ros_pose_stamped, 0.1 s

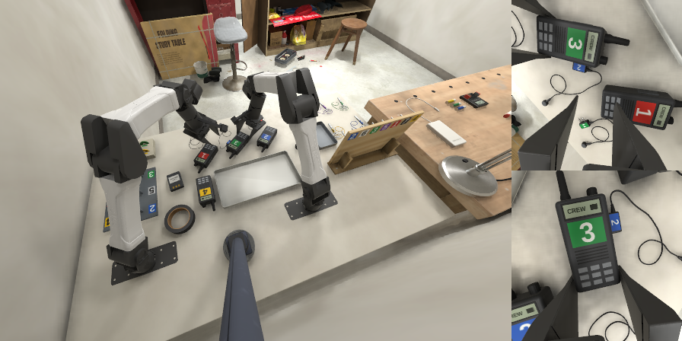R 453 -152 826, -6 31 -95, 77 62 16, 60. L 431 -19 876, 15 -21 -97, -61 75 -26, 52. Camera -95 -22 1430, 49 -17 -85, -33 -94 0
right_pose: {position: {x: 0.4534, y: -0.1520, z: 0.8265}, orientation: {x: -0.414, y: -0.896, z: -0.129, w: 0.091}}
right_gripper: {position: 0.0599}
left_pose: {position: {x: 0.4309, y: -0.0195, z: 0.8762}, orientation: {x: -0.331, y: 0.935, z: -0.125, w: 0.036}}
left_gripper: {position: 0.0520}

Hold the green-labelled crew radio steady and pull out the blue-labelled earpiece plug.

right_pose: {position: {x: 0.4553, y: -0.1552, z: 0.8263}, orientation: {x: -0.415, y: -0.895, z: -0.128, w: 0.096}}
right_gripper: {position: 0.0499}
left_pose: {position: {x: 0.4406, y: -0.0372, z: 0.8729}, orientation: {x: -0.331, y: 0.934, z: -0.122, w: 0.051}}
